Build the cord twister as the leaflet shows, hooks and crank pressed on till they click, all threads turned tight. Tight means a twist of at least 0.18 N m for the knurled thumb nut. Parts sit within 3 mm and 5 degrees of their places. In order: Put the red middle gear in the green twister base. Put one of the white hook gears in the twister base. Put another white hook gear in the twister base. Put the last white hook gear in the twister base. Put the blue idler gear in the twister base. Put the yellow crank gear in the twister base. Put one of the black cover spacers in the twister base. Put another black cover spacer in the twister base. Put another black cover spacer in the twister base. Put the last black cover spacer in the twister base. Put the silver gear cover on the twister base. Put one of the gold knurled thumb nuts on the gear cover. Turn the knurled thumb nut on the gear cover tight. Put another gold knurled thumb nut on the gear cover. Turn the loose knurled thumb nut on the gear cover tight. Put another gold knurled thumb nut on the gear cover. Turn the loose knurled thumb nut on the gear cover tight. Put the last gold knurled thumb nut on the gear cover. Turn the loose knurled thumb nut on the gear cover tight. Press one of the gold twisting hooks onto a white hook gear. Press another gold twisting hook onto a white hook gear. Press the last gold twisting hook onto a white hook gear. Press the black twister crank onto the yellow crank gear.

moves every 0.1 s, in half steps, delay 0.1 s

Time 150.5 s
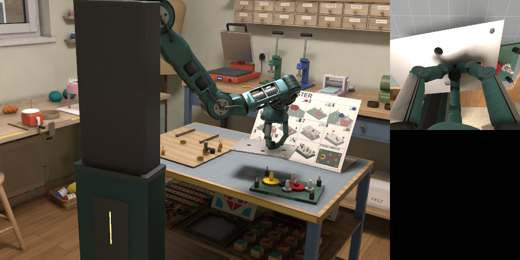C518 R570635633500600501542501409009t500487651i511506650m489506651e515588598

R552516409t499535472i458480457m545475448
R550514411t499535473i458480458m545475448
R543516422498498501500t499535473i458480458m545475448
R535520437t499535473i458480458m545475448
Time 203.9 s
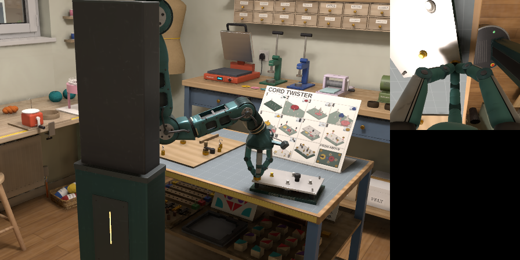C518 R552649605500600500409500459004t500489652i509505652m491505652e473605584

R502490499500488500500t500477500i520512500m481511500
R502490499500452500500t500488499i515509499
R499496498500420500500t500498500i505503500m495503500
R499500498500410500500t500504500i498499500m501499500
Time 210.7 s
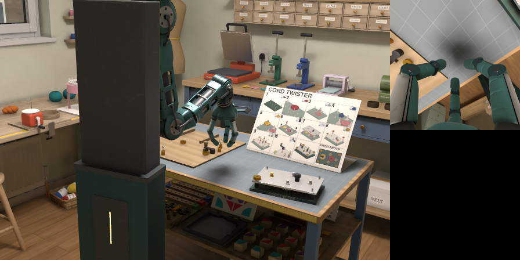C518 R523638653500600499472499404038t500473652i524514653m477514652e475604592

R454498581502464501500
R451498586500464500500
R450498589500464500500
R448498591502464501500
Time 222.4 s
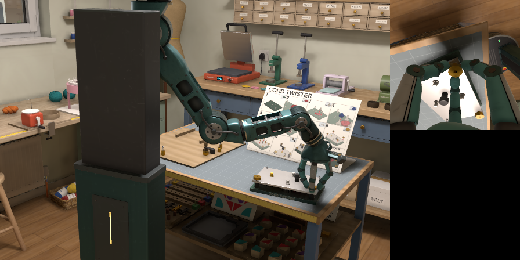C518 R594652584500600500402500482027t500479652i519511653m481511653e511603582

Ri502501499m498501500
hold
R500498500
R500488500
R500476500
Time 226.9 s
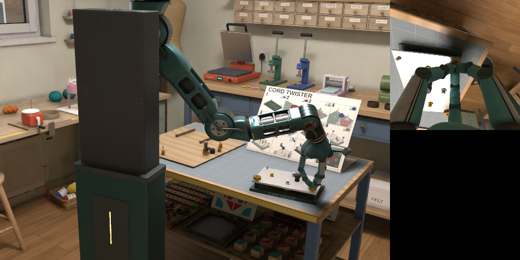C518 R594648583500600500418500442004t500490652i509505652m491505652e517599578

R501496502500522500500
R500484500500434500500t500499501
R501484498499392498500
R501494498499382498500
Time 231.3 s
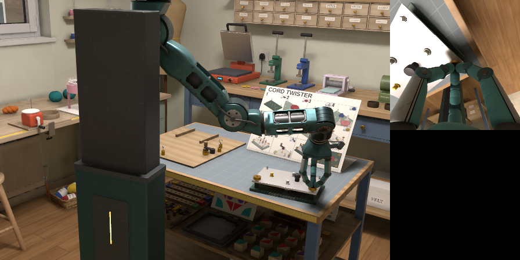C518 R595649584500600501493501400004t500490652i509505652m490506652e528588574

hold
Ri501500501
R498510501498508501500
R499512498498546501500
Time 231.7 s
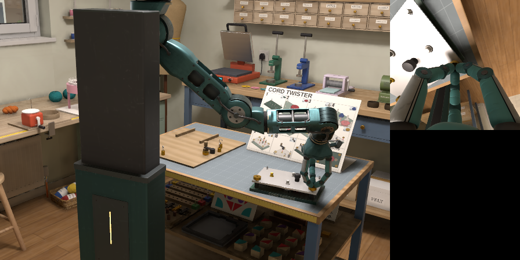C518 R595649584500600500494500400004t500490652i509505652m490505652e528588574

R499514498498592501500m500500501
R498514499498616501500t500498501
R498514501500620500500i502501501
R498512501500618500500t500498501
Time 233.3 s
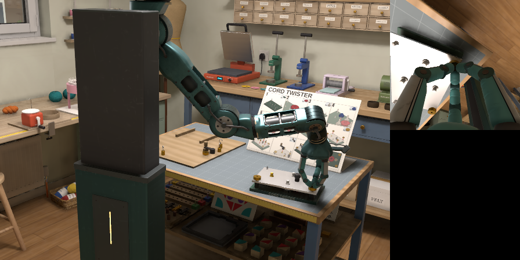C518 R594649583499600500428500430005t500489652i510506652m491505652e517599577

R501510502499614498500i500500501
R500500500499546498500t500501500i498499499m502499499
R500486500500454500500t500504497i492496496m507496496
R502484499500400500500t500499500i500500501m500500501
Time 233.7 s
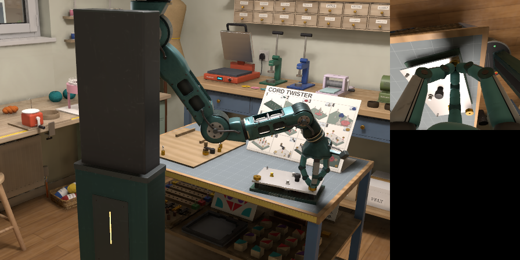C518 R594648584499600501412499453001t500491651i508505651m493504651e514601579

R501490498499384498500i501501501
R501506498499382498500
R502522499502384499500
R502522501502454499500
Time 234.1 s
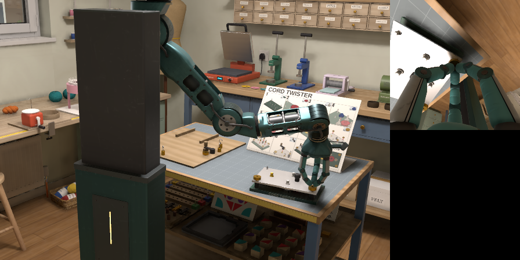C518 R594648583499600499470499405004t500490652i509505652m491505653e522595576

R502514501499550498500
R498514501498604501500m499500500
R499514502500618500500
R501512502500618500500i501500501
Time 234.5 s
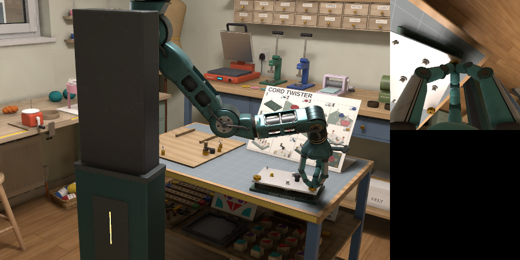C518 R594649583499600500430499429004t500490652i509505652m492505652e518598577

R501510502499616498500t500499501
R501500502499556498500
R499488502499462498500m498501501
R500484500500402500500t500499501m499500501
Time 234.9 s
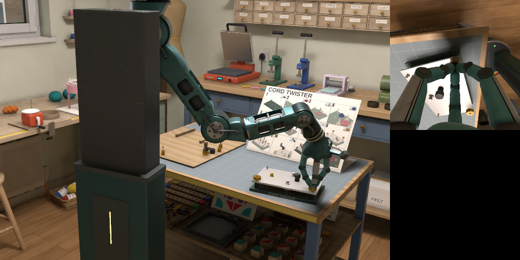C518 R594648584499600500407499463005t500489652i509505653m491505652e513602581

R501490498500384500500
R503504497501382498500
R502520499502384499500
R502522501502446499500t500500499
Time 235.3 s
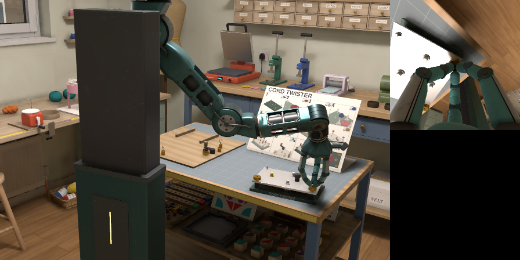C518 R594648584500600500478500402006t500489653i510506653m490506653e525591575

R500514500500540500500
R498516501498600501500m501499500
R499514502498618501500i501500500
R499514502500618500500
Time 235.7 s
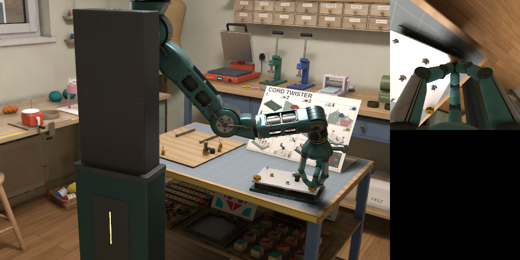C518 R594649583499600500440499420005t500489652i509505652m490506652e521596576

R499512502499618498500
R501502502499564498500
R501490502499470498500t500500501
R502484499499408498500
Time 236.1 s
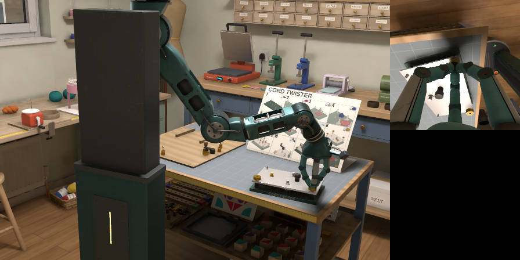C518 R594648584499600500410499456005t500489652i509505652m491505653e514601580

R503488497499386498500
R501502498502382499500
R502518499502382499500
R502522501502436499500
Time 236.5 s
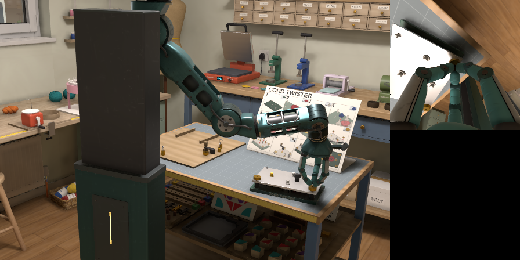C518 R594648583499600500466500406005t500489653i509505652m491505653e521595576

R501514502500530500500
R498514501498596501500t500499500
R498514501498618501500
R498514501500620500500
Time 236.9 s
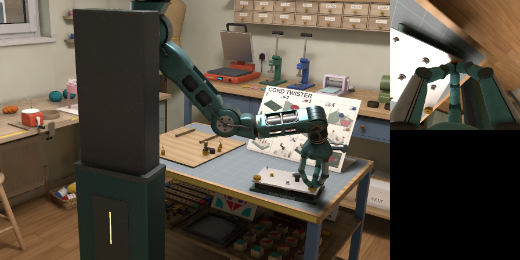C518 R594649583499600500442500419004t500490652i509505652m491505652e521595576

R501512502499618498500
R501504502499572498500
R501490502499480498500t500499501
R502484499500410500500m498501501
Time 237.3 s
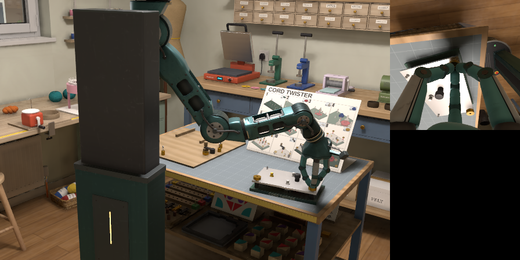C518 R594648584499600500409499458005t500489652i509505652m491505653e514602580

R503488497500386500500m499500500
R501500498499384498500
R502516499501382498500
R502522501502426499500
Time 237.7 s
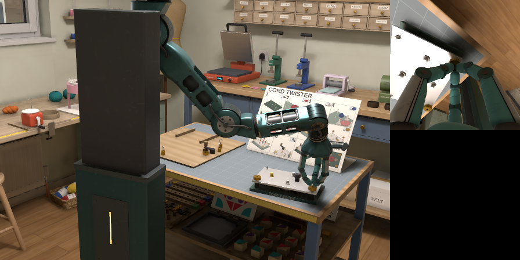C518 R594648583500600500474499403006t500489653i509505652m491505653e524592575

R502516501500520500500
R498514501498592501500t500499500
R498514501500618500500
R500514500500620500500
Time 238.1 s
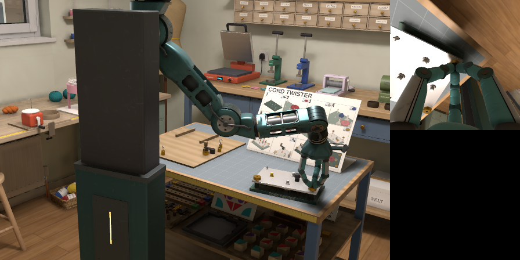C518 R594649584500600500435500424004t500490652i509505652m491505652e518598577

R500512500500618500500t500499501
R501504502499580498500
R501492502499490498500
R500484500498416501500t500498501
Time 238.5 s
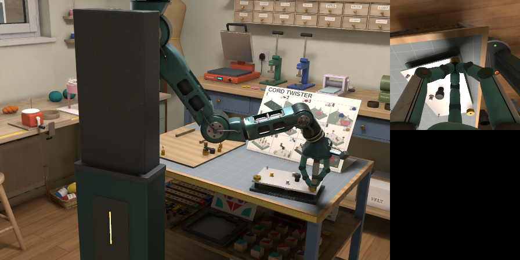C518 R594648584499600501408499460005t500489653i509505652m491505652e514602580

R501486498499388498500t500499500
R501498498501382498500
R502516499502382499500t500501500
R502522501502400499500
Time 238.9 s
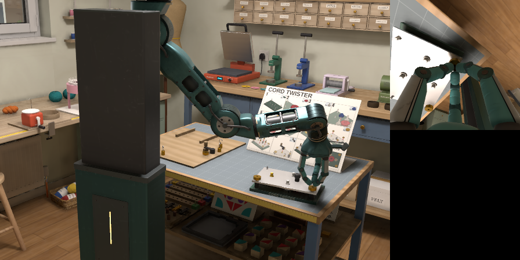C518 R594648583500600500461500408006t500488653i509505652m491505652e520596576

R502514501502446499500
hold
hold
R499512498498550501500t500498500
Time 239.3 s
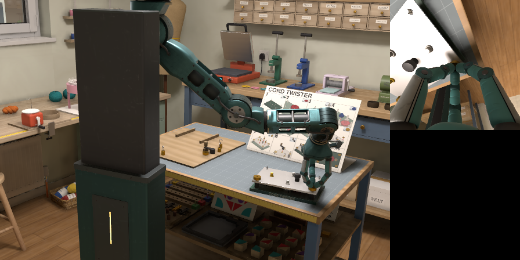C518 R594649584500600501496501400004t500490652i509505652m490506652e529588574

R499514498496600501500
R498514499498620501500
R498514501500622500500t500498501
R498512501500618500500m500500501
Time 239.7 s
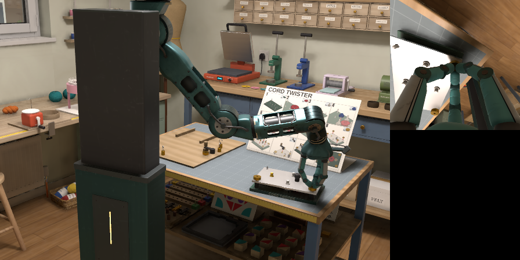C518 R594649584499600500425500434004t500490652i509505652m491505652e517599578

R500508500498604499500i501501501
R501496502498528499500
R500486500499440498500
R501484498500394500500
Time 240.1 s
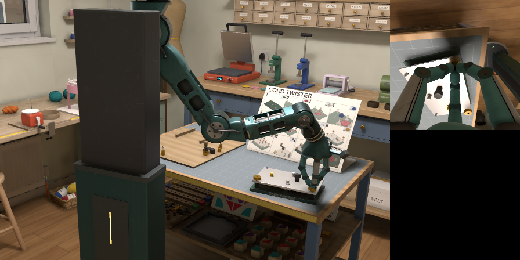C518 R594648584499600500414499449006t500488653i510506653m491505653e514601579

R501494498500384500500t500501500
R502510499502382499500
R502524501502394499500
R502520501501472498500
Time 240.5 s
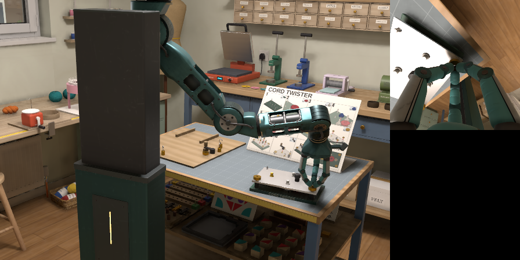C518 R594649584499600500482500402005t500489652i509505652m491505653e526591575

R500514500500562500500
R500514500498608501500
R500514500500620500500
R498512501500620500500
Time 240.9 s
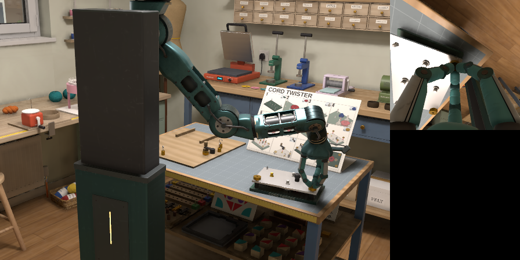C518 R594649584499600500435499424005t500489652i509505652m491505652e520596576

R501510502499610498500
R501500502499538498500
R500486500499446498500m499501500
R501484498500396500500
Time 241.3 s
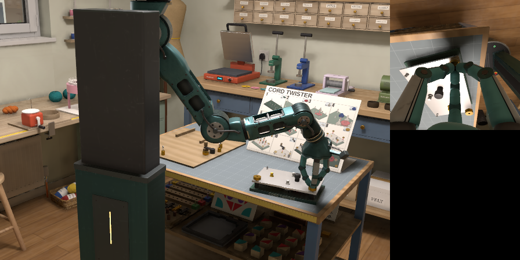C518 R594648584499600500413499451005t500489652i510506653m491505653e514601579

R501492498500384500500i499500500
R502508499499382498500
R502522501501388498500
R502520501502462499500
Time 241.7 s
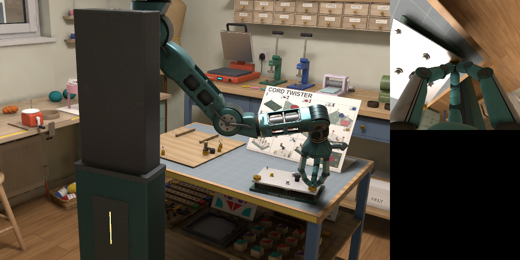C518 R594649584500600500481500402005t500490652i509505652m490506652e526591575

R500514500500556500500
R498514499498608501500m501500500
R498514501500620500500i501501500
R498512501500618500500t500499501
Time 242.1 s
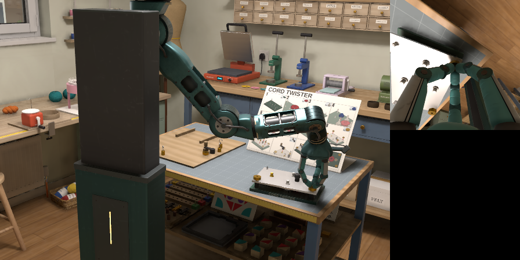C518 R594649584500600500428500430004t500490652i509505652m491505652e517599578

R498510501500614500500t500498501
R500500500500548500500i501501501m500500501
R500486500499454498500
R501484498499398498500t500498501
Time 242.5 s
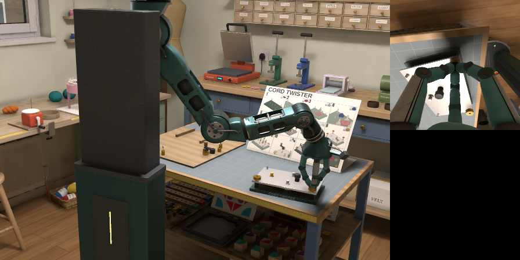C518 R594648584499600501412499453006t500489653i510506653m491505653e514601579

R501492498499384498500t500501500
R502506499500382500500t500501500i499500500
R502522501500386500500
R502520501502454499500
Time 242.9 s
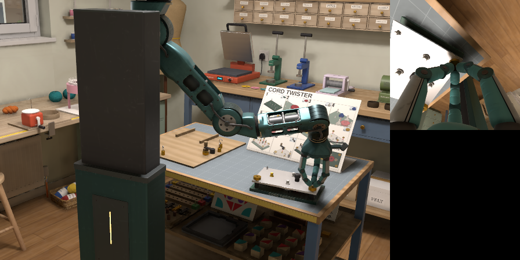C518 R594649584500600500480500402005t500490653i509505653m491505653e526591575

R500514500500548500500
R500516500498604501500t500499500
R498516501500618500500
R498514501500618500500
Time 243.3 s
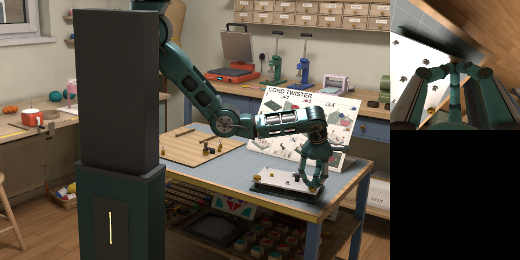C518 R594649583499600500430500429004t500490652i509505652m491505652e518598577

R499512502500616500500
R501502502499556498500m499500500
R501488502499462498500
R502484499500404500500
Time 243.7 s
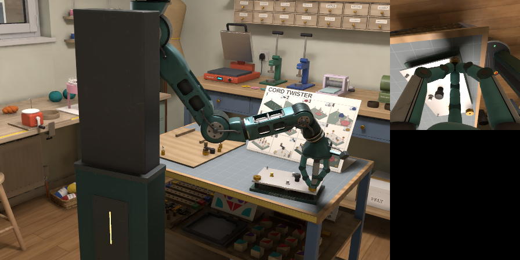C518 R594648584499600500411499455005t500489652i509505653m491505652e514601580

R501490498499386498500
R501504498499382498500
R502520499502382499500
R502522501502444499500
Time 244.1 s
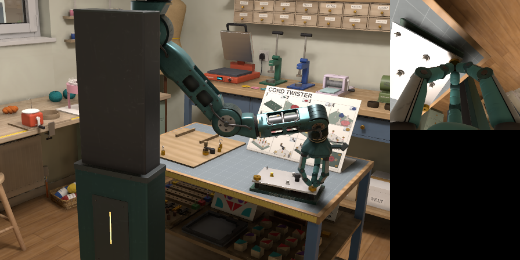C518 R594649583500600500478500402005t500489652i509505653m491505652e525591575

R501514502500540500500
R498514501498600501500
R498514501500618500500
R498514501500620500500
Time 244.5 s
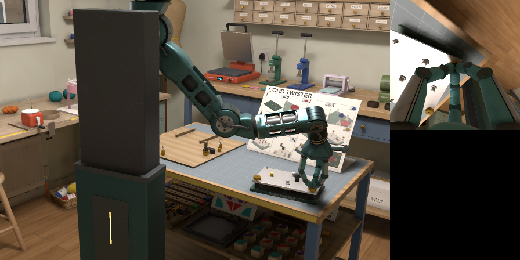C518 R594649583500600500440500420004t500490652i508505652m490505652e521596576

R499512502500618500500i502501501
R499502502499564498500
R499490502499470498500
R500484500500406500500
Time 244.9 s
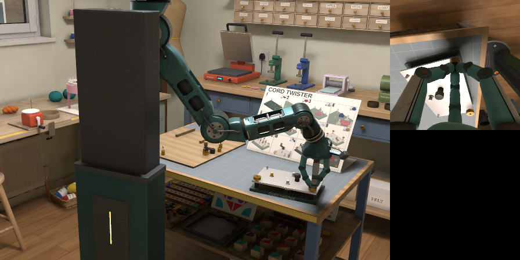C518 R594648584499600500410499456006t500489652i510506653m490506652e514602580

R503488497500386500500
R503502497499382498500i500500499
R502520499502382499500
R502522501502436499500i499500500
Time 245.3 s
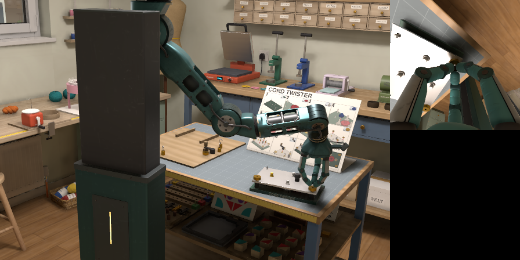C518 R594648583500600499466499406006t500489652i510506652m490506652e521595576

R501514502500532500500
R498514501498596501500
R498514501500616500500
R498514501500620500500
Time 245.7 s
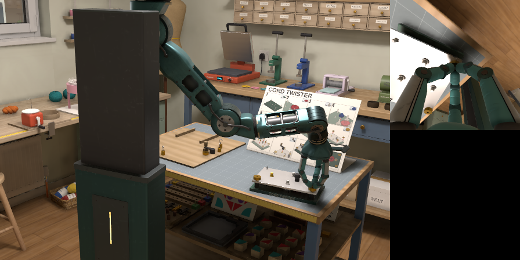C518 R594649583499600500433500425005t500490652i509505652m490506652e518598577

R499512502500618500500
R499504502499572498500
R499490502499480498500m501500501
R500484500500412500500t500499501
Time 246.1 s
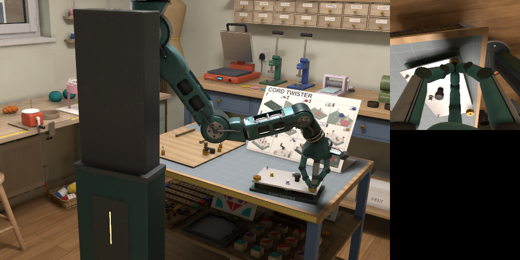C518 R594648584499600500409499458005t500489652i509505653m490506653e514602580

R503488497500388500500
R501502498501382498500
R502518499501382498500t500500499m500500499
R502522501502406499500
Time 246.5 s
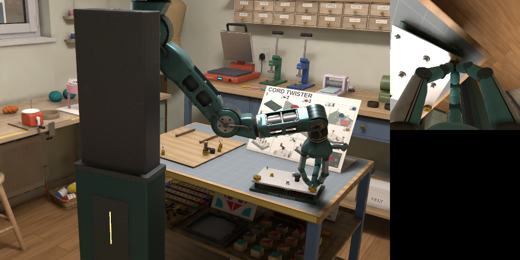C518 R594649583500600500474500403005t500489653i509505653m491505653e524592575

R501512504502452499500
R499510502500486500500
hold
Rt500500501
